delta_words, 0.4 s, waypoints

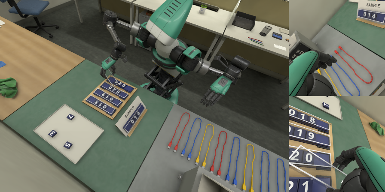R -184 746 711, 0 100 0, -84 0 -55, 42, tips 15 18 124, 24 75 125, 7 75 125, -10 42 56, -22 42 51. L 416 606 465, 0 100 0, 71 0 71, 96, tips 15 12 123, 21 -106 124, 4 -106 125, -13 -107 122, -28 -104 102. Base. Camera 821, 7 81 59, 100 -9 0

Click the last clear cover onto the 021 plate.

R right 68 down 18 near 26 ccw 24 close 15t502512498i499494499m500493498r500500500l501500500 L away 1 tipaway 0 B500500500
